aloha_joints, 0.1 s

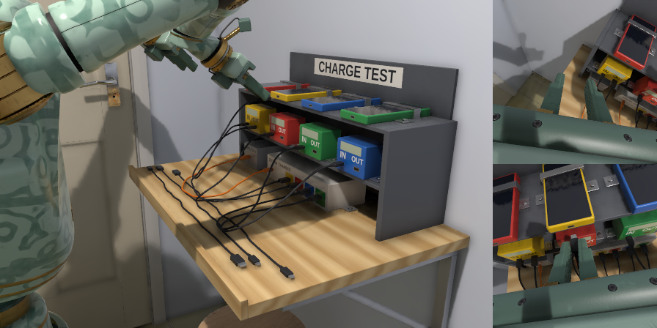R joints 124 7 -109 101 -147 90 76, 580 17 218, 77 -1 -64, -1 -100 0, 11. L joints 118 49 -88 137 109 -133 -30, 483 225 269, 72 26 -64, 34 -94 0, 30. Torso joints 276. Base. Camera 101 -855 372, 43 85 -30, 89 -45 -1
[2.054, 0.855, -1.536, 2.395, 1.908, -2.328, -0.521, 0.27, 2.171, 0.131, -1.905, 1.760, -2.559, 1.564, 1.322, 0.10, 0.276, 0.000, 0.000, 0.000]

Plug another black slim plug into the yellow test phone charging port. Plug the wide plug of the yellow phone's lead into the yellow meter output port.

[2.054, 0.854, -1.537, 2.394, 1.909, -2.328, -0.521, 0.27, 2.170, 0.133, -1.903, 1.753, -2.556, 1.558, 1.314, 0.00, 0.276, 0.000, 0.000, 0.000]
